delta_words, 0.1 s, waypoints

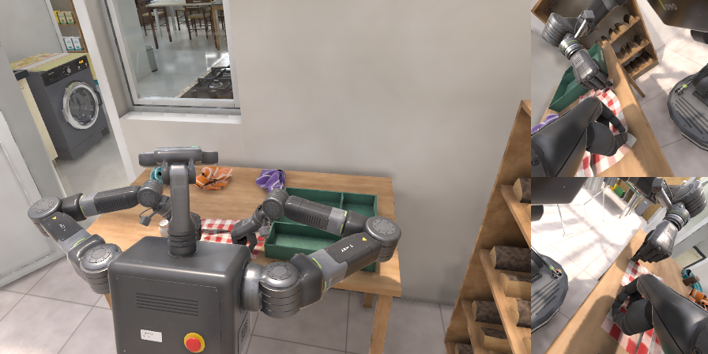R -119 832 872, -2 100 0, -99 -2 17, 0, tips 16 41 121, 21 50 122, 6 44 71, -10 40 63, -21 39 57. L -294 818 901, 0 100 0, -99 0 13, 0, tips 16 -39 123, 17 -53 124, 7 -45 63, -10 -43 56, -22 -42 51. Base. Camera 1605, -3 53 85, 100 6 0

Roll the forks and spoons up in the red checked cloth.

R left 3 away 1 tipaway 0t500506498i497496497m500500500r500500500l501500499 L right 0t503473487i505523488m500500500r500502502l500500500 B500500500
